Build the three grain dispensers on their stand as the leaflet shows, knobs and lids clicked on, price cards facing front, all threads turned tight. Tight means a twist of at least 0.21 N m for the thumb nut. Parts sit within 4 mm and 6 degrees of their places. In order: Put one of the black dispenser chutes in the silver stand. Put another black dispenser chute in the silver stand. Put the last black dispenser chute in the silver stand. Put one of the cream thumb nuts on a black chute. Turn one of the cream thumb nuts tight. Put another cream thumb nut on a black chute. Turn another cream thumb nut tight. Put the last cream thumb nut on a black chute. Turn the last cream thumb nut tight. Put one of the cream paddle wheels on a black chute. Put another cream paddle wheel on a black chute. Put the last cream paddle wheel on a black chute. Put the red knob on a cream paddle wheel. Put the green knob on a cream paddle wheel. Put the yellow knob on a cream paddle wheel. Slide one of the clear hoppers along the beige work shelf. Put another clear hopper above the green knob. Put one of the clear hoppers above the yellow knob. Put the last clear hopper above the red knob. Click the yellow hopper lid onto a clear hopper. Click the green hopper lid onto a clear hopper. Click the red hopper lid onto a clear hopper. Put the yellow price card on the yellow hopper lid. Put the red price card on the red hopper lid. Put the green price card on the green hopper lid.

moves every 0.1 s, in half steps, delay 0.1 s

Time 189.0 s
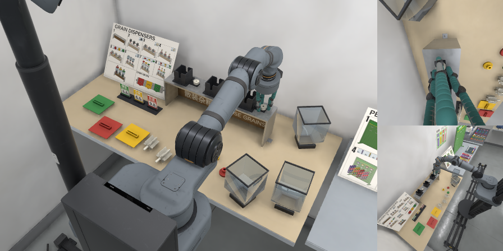C543 R580740539510597523520521404034e543652474

R500500498489394476500
R502500500489392476500
R500500500490392474500
R500500500490392474500
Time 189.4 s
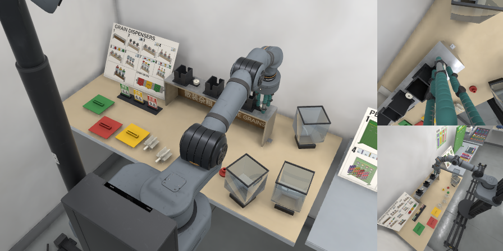C543 R581740539510597523586503449034e544652473

R500500500489392476500
R500500500489392476500
R500500500491392476500
R500500500492392474500
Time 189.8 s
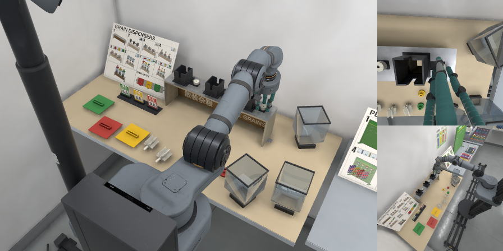C543 R581740539510597523594484529034e545653473

R500500500490392474500
R498500500490392474500
R500500500490392474500
R500500500489394476500
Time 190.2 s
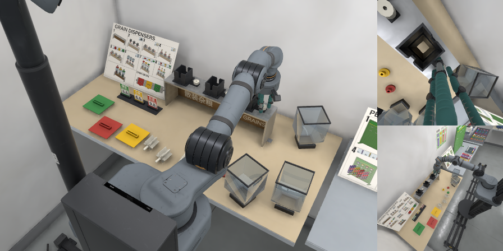C543 R581740539510597524538474589034e546654472

R500500500489392476500
R500502500491398476491
R502500500494438485500
hold
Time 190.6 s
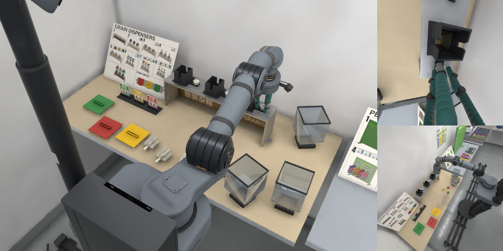C543 R581740539509597523463482591031e546655472

R500498502500496498500
R500498502502506500500
R500498502504546511500
R500498502509588522500
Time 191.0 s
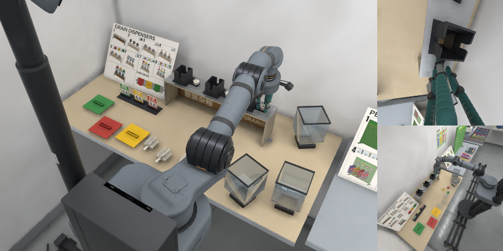C543 R581740539509597523466481592028e546655472

R500500502511606524500
R500500502510610526500e500500500
R500500502510608526500
R500500500510608526500
